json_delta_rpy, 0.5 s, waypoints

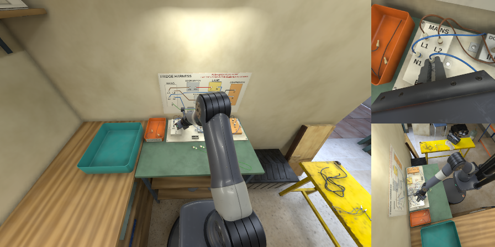R 669 203 54, 48 36 -80, 61 -79 0, 11. Base. Head 0 45. Camera 23 154 728, 71 0 -71, 0 -100 0

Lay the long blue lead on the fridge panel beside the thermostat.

{"arm": {"position": {"x": -6.0, "y": -4.0, "z": 10.0}, "rotation": {"roll": -0.1, "pitch": 0.9, "yaw": -0.4}, "grip": 0.23}, "base": {"forward": 0.2, "left": 0.2, "turn_left": 0.0}, "head": {"pan": -0.2, "tilt": 0.0}}
